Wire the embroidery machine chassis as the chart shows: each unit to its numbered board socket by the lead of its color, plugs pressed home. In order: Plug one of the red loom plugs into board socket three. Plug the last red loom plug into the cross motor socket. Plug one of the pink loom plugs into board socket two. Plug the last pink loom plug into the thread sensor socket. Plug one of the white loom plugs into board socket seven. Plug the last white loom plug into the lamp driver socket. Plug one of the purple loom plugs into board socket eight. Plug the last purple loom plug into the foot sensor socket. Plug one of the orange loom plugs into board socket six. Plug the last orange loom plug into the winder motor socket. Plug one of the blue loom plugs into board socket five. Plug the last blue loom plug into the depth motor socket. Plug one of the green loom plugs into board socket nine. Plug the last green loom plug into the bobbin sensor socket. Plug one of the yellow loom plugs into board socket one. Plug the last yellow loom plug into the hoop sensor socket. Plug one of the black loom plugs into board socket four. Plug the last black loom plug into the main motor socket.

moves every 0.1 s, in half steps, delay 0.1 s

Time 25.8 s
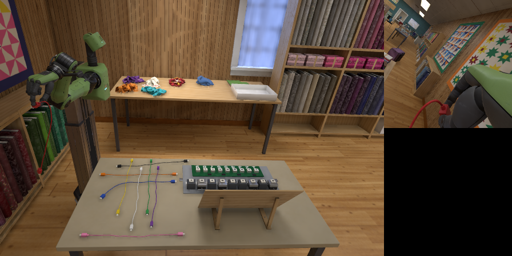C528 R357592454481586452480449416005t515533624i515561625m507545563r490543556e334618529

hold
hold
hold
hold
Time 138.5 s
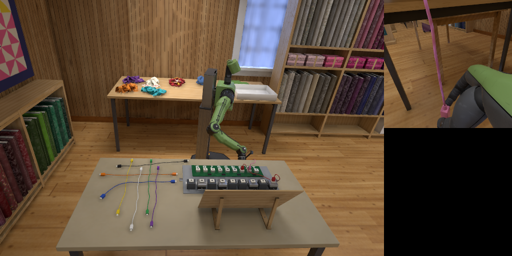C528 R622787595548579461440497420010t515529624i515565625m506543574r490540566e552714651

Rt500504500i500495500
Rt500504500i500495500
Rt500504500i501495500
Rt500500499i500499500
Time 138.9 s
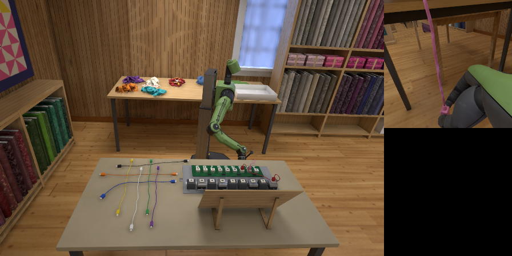C528 R622787595548579461440497420004t515533625i515560626m506543574r490540566e552714651

Rt500505498i501494498m500500499r500500499
Rt501510497i502490496m500500497r500500497
Rt501513496i502488495
Rm500500497r500500497
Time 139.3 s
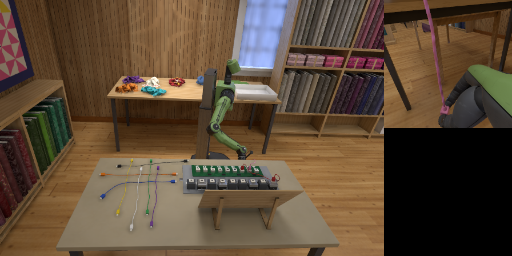C528 R622787595548579461440497420002t515534624i516558625m506544572r490540564e552714651

Rt501513496m500500497r500500497
Rm500500497
Rt502512496m500500497r500500497
R500498506
R499490528m500500497r500501497
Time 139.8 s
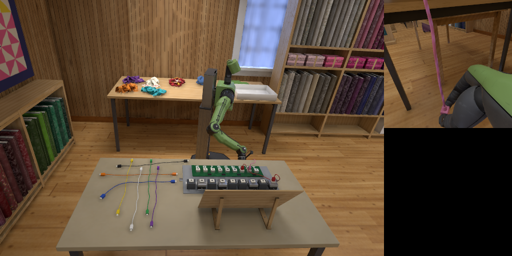C528 R622787595548579461440497420002t515534624i516558625m506544568r490540560e552714651

R498478551498500504500
R504450551492494515500m500500497r500501498
R512424539484486526500
R516410517476484536500
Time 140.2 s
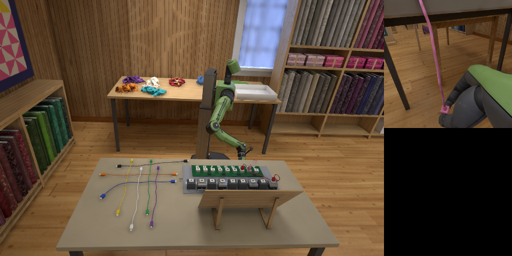C528 R621781603545580460442492419002t515535624i516559625m506544565r490541557e551710649

R520406498473484542500m500501498r500501499
R520404489472484543500
R519400488470486542500
R517402492470488542500
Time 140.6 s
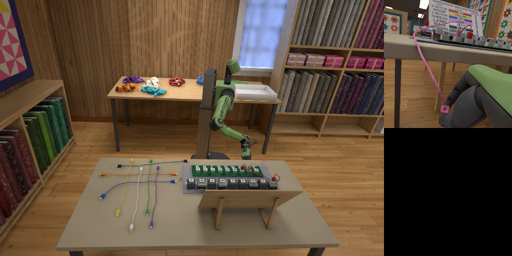C528 R625761604527582449459462417002t515535624i516559625m506545563r490542556e558698643

R516408496473490539500
R511420500476494533500
R508436500481496526500
R504464502490498515500
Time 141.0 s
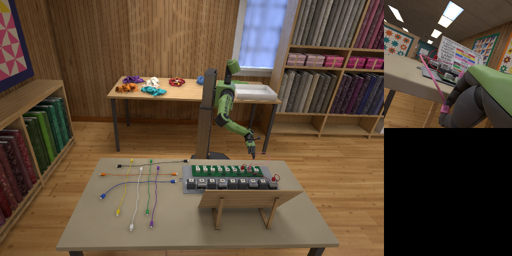C528 R627741603508575434480437425002t515535624i516559625m506545563r490542556e566686638

hold
hold
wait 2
R500498500
R500492500e500492500
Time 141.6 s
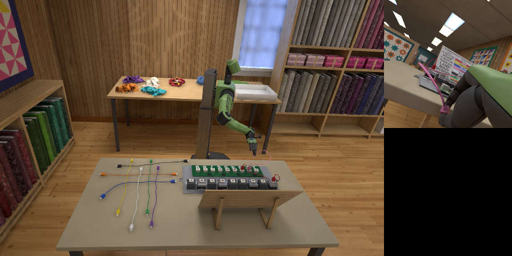C528 R628737603504572431485432428002t515535624i516559625m506545563r490542556e568683637

R500480500e500480500
R500468500e500466500
R499456501e500458500
R499446501e501456499
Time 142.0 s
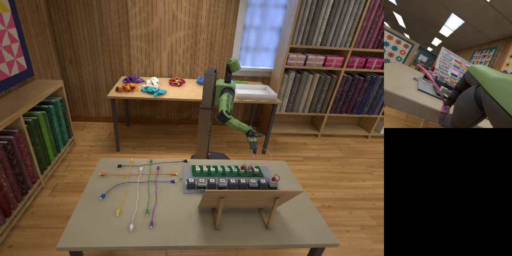C528 R628733603504572431485432428002t515535624i516559625m506545563r490542556e568679637

R500444500e500456500
R499448499e500456500
R497450500e501454499
R497452500e501454499
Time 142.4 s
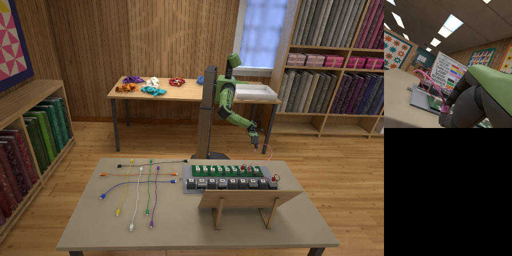C528 R628721603503572431484432429002t515535624i516559625m506545563r490542556e568669637

R497452500e501454499
R497454500e500454500
R497456500501498499500e500456500
R497454500e500456500
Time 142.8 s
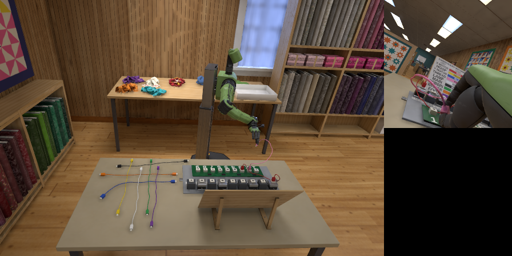C528 R628711603503572430484432429002t515535624i516559625m506545563r490542556e568659637

R499456499e500454500
R499466499e500456500
R497480500t503512496r500501500e500474500
Re500492500
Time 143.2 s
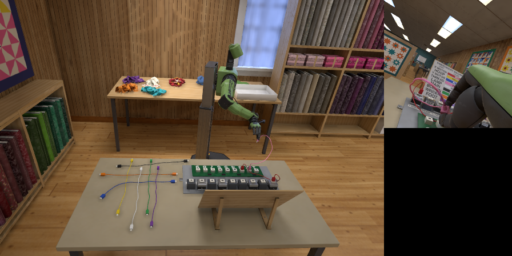C528 R628702603504572431484432428002t515535624i516559625m506545563r490542556e568649637

R501500501
hold
hold
hold
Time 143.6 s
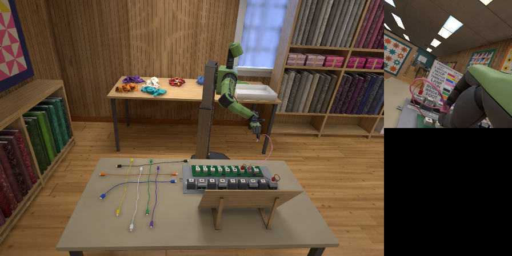C528 R628702603504572431484432428002t517535624i516559625m506545563r490543556e568648637

hold
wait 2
B502500498
B510500491
B521500480
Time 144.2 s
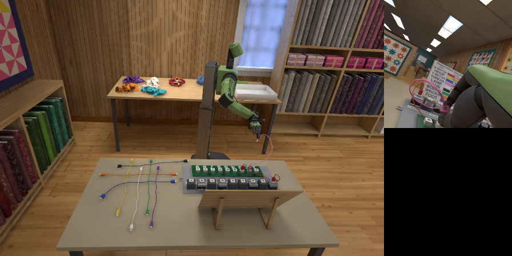C528 R627701602504572431484432428002t517535624i516559625m506545563r490543556e568648637

R504502499 B532499469
B542498460
R501502499 B551498453
B558497448
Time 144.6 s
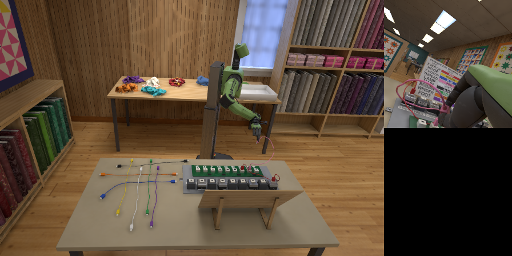C528 R625702594497572431477432430002t517535624i516559625m506545563r490543556e569648635

R501500499 B562497442
Rt501512496 B565496440
B565496439
B563497442
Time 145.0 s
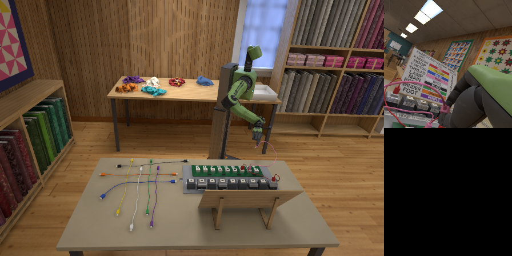C528 R620702579484572432465432436002t516535624i516559625m506545563r490543556e572648630

B560497446
B553497451
B545498458
B535499469
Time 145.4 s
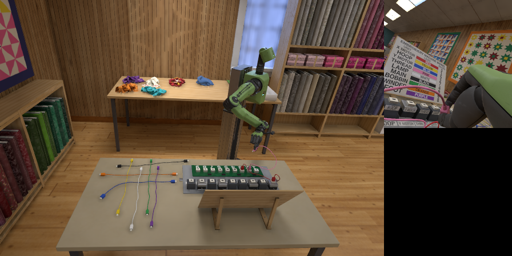C528 R613702567473572436455432442002t516535624i516559625m506545563r490543556e574648625

B524499478
R500498503 B513499488
hold
hold
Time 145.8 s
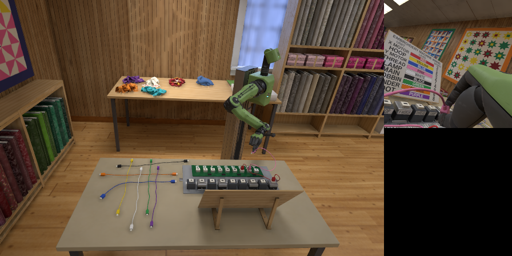C528 R611702563470572438452432445002t516535624i516559625m506545563r490543556e575648622

hold
hold
R501500499
hold
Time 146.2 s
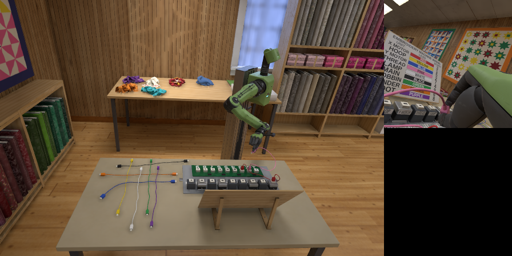C528 R611702563470572438452432445002t516535624i516559625m506545563r490543556e575648622

hold
R481492480494510500500
R457484458490520501500
R435480443487528501500
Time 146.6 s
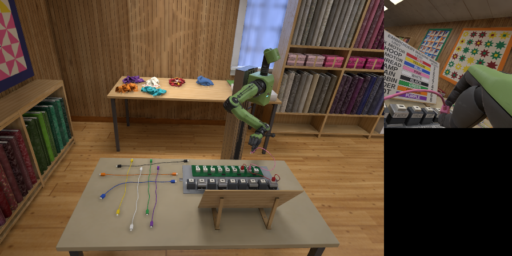C528 R608700560467571437449431449002t516535624i516559625m506545562r490543556e575648622

R418476437484534501500
R404472439483538499500
R394472446484542498500t500512496
R388476454487544495500
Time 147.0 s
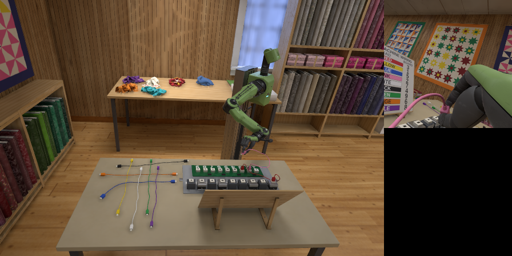C528 R588695547451564441438427472002t516535624i516559625m506545562r490543556e574653624

R385482463489544491500
R395494470491544481500
R412504473492540471500
R456514468493528460500
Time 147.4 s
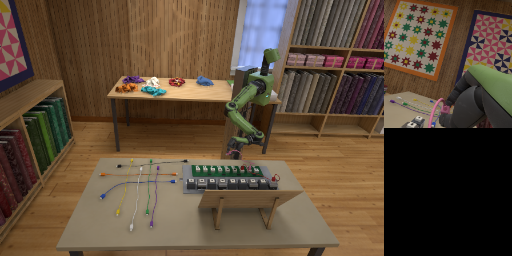C528 R565693539441567455425434499002t515535624i516559625m506545562r490543556e576660624

R507520458490514452500
R553514445487500449500
R583506436486490450500
R591506436484486454500
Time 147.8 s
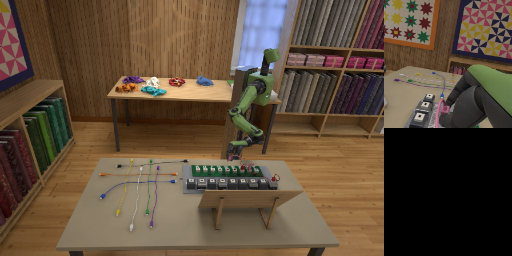C528 R569697528465582454407465509002t515535624i516559625m506545562r490543556e586668620

R585514442484486460500
R555536462488490476500
R525552485493494490500
R506540497
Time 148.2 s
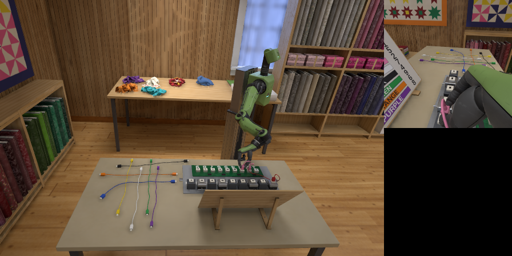C528 R585703518489583445401489503002t515535624i516559625m506545562r490543556e598672616

hold
R500500500500500500500
hold
R501500499499500499500
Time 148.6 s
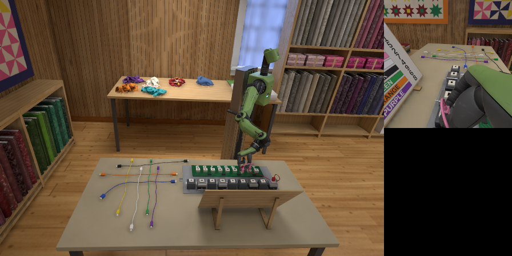C528 R586706518490582444401490503002t515535624i516559625m506545562r490543556e598674616

R504510493496498496500
R508520485496496493500
R508530485495496491500
R506534489496496493500
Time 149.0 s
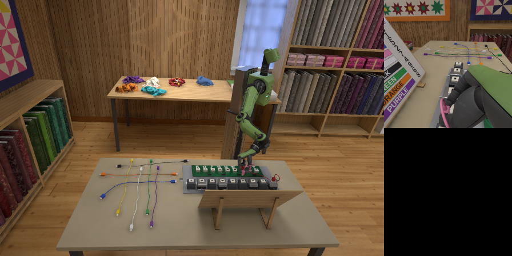C528 R587709516494581442400493501002t515535624i516559625m506545562r490543556e600675616

R503532494496496496500
R501524499497498497500
R499514501
hold
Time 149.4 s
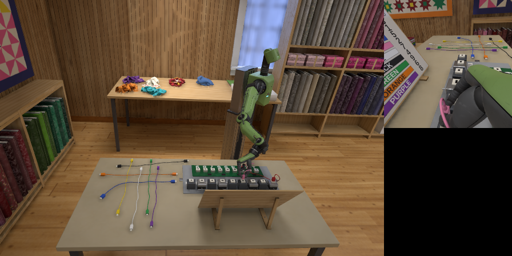C528 R587716514498580440400497499002t515535624i516559625m506545562r490543556e601677617

hold
hold
hold
R503498500
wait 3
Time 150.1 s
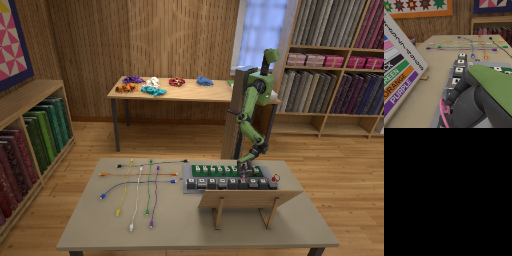C528 R588716514498580440400497499002t515535624i516559625m506545562r490543556e601677617

R500504500t502515495i503484494
R500508500t502516495i503483494
R500510500500498500500
R500510500t502517494
R503506503
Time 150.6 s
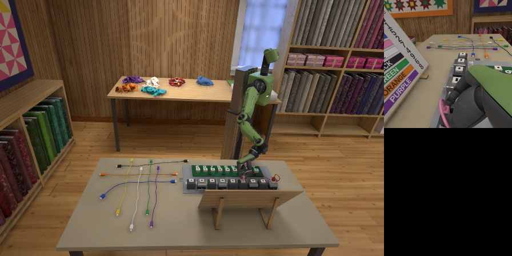C528 R588717514498580440400497499002t515535624i517558625m506545562r490543556e602677617

R505504506
R508504506
R508504506501502501500
R508504506
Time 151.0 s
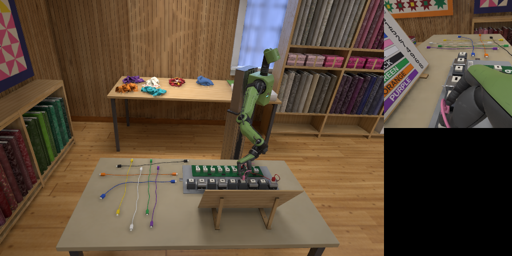C528 R588717515498580440400497499002t515535624i517559625m506545562r490543556e601678617

R507502504
R503502503
R499502501
R499504499
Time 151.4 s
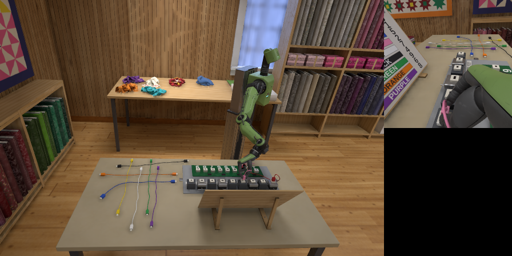C528 R589718516497580440400496499001t515535624i517559625m506545562r490543556e601678618

R499506496501498499500
R499508493500496500500
R497510494500496500500
R497512497
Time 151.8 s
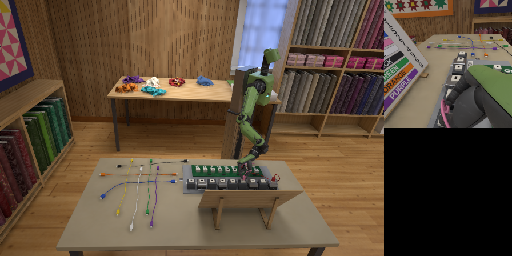C528 R589718515498580440400496498001t515535624i517558625m506545562r490543556e601678617

R499512499501498501500
hold
hold
hold
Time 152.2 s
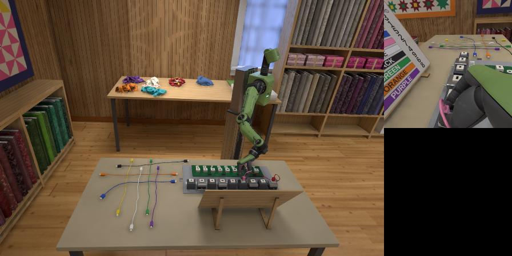C528 R588718515499580440400496496001t515535624i517558625m506545562r490543556e601678618

R499512499501498501500t503525489i504474488m500500501
R496516498501496501500t504530486i505470484
R497520500501496501500t504531486i506469484
R499522499501496501500i506469484
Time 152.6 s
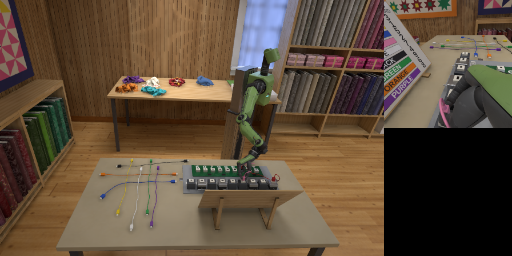C528 R588719515499580440400495494001t516536623i516558625m506545563r490543556e601678618

R499524499501496501500
R497526500504496502500
R499528499504496502500
R501526499501496501500
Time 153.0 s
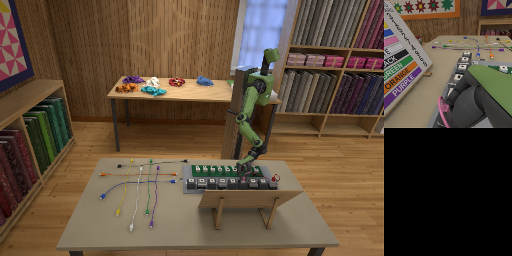C528 R588720515500580440401494492001t517536624i516558625m506545563r490543556e600679618

hold
R500526497503498500500
hold
hold
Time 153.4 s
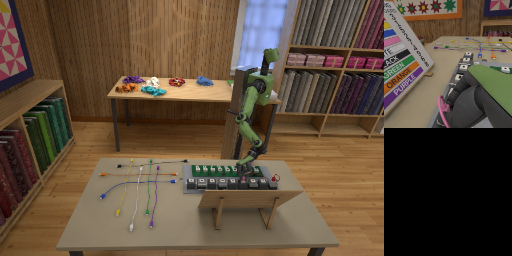C528 R588720515501579439401493490000t517536624i516558625m506545563r490543556e600679619

R500514497503504497500t501527488i505471486r500499501
R501504499504510496500t500515494i503484493m500499504r500498504
Rt498498500i499500499m500497506r500499506
R500506500t498493501i498506500m500499506r500498508
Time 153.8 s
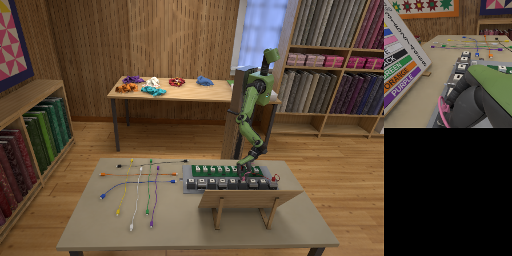C528 R588720515499580440400495494001t516536624i517559625m507544565r490542558e601679618

R500504500t498492501i498506500r500499506
Rt499493501i499506501m500500502r500499504
R497498500t500497500i500502500m500500502
R498496504500502500500m500500502
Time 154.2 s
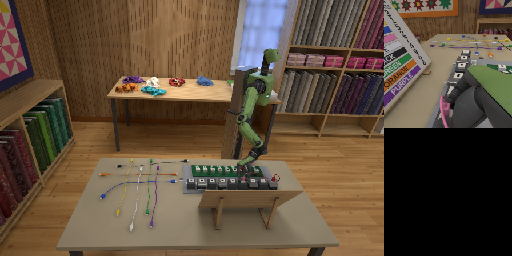C528 R588721515499581441400495494011t515528625i515566625m507543571r490540566e601679618

R501488521506508503500t500501500i500499500m500500502
R503478538514514509500m500500502
R503454555519520512500m500500502
R502432564524524513500t500497500i500502500
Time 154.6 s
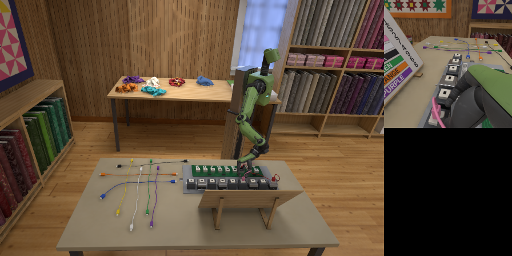C528 R588717520492584447400491501011t515529624i515566626m507543573r490540566e600679618

R498424557535512514500
R493432545546496514500i500502500
R488452528552482511500
R485468514551472507500
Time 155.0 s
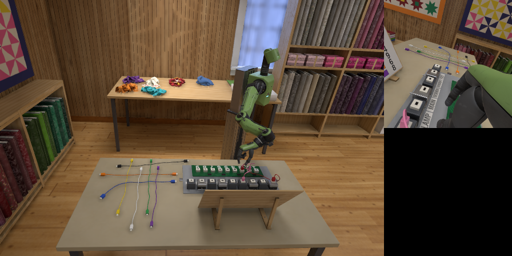C528 R587703532480594472402479501015t515526624i515567625m507543574r490540566e599674616

R486478508549468503500
R486482508547468503500
R486486508538472503500
R490490507528478501500
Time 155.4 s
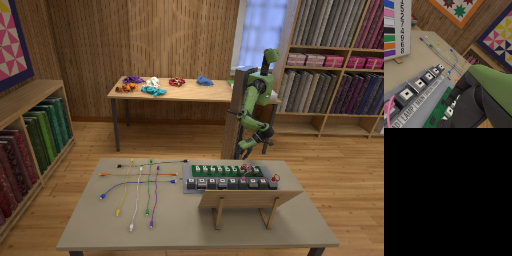C528 R584698535480598502406481471015t515526624i515568626m507543574r490540566e600669614

R497494503516488499500
hold
hold
R500500500
hold
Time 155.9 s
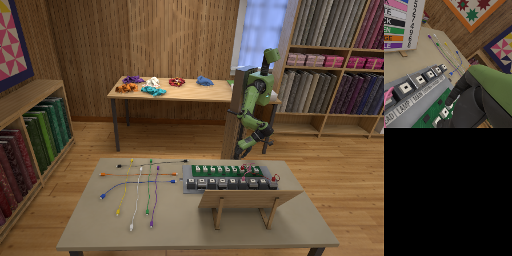C528 R583697536480597510409485462015t515526624i515568626m507543574r490540566e600667613

hold
R497500500
hold
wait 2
B497500504
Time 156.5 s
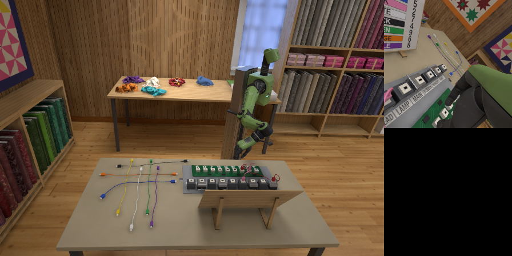C528 R582698536480597510409485462015t515526624i515568626m507543574r490540566e600667613

B490500513
B478500524
R501498504 B467499533
B458499539
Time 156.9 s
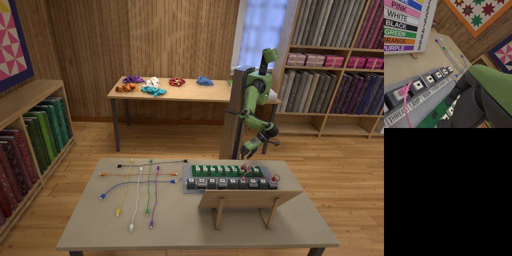C528 R595698536479597509413485454015t515526624i515568626m507543574r490540566e605667615

B450499549
R500500500500498500500 B444499557
B441498564
B439498569
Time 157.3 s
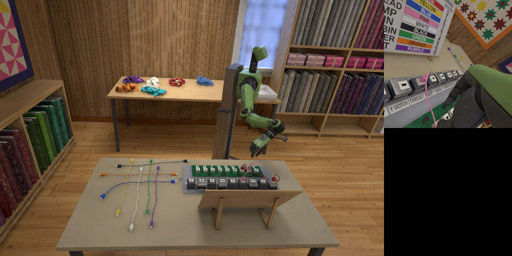C528 R609698543477597505421485440015t515526624i515568626m507543574r490540566e607667621

R501498501 B441498568
B444498565
B450499560
B458499551
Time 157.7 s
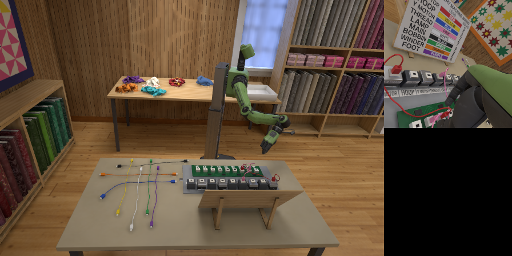C528 R629697557477597500437485424015t515526624i515568626m507543574r490540566e609667632

R501502499 B467500541
R501502499 B477500529
B488501516
R500502497 B495501506
